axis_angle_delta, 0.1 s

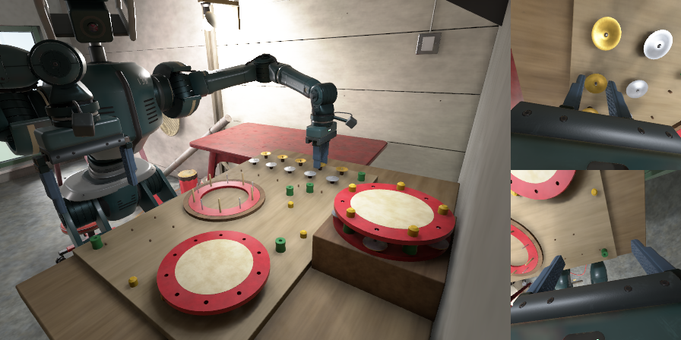R 375 -198 164, 0 0 -100, 0 -100 0, 110. L 491 399 41, 1 -1 -100, 0 -100 1, 35. Base. Camera 869 -348 376, -60 69 -40, 77 64 -5

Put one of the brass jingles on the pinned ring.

left position: 0.0 0.0 0.8; gripper: 2.6
base: 0.0 0.0 0.0
